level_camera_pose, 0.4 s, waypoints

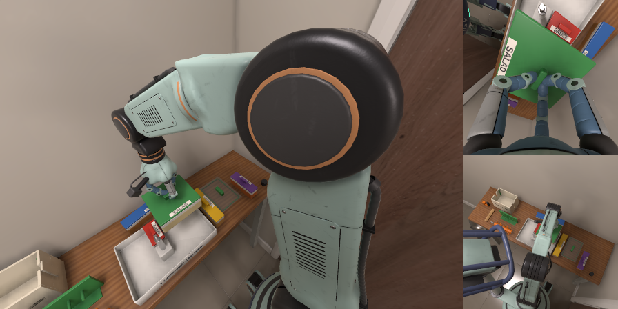R -199 423 310, 2 100 -2, -69 3 72, 6, tips 0 -15 145, 5 8 142, -5 8 142. Base. Head -45 40. Camera 635, 0 65 76, 100 0 0
R450606327502600498431503572006t500500500i500500500m500500500 B500500500 E500500

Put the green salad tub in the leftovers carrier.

R450626327502600498431503572010t500524486i481485483m519485484
